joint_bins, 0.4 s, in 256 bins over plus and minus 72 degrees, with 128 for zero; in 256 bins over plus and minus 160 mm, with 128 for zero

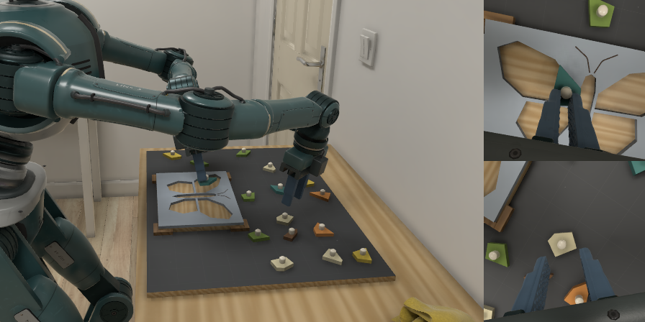R joints 82 18 -90 57 -83 85 -98, 558 -102 77, -16 15 -98, 69 73 0, 36. L joints 70 26 -87 119 -120 94 90, 371 48 69, 20 0 -98, -1 -100 -1, 11. Torso joints 384. Base. Camera 281 -1110 571, 15 92 -37, 99 -14 4

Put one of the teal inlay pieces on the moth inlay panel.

127 128 128 129 127 127 129 55 127 131 126 131 126 125 120 1 128 128 128 128
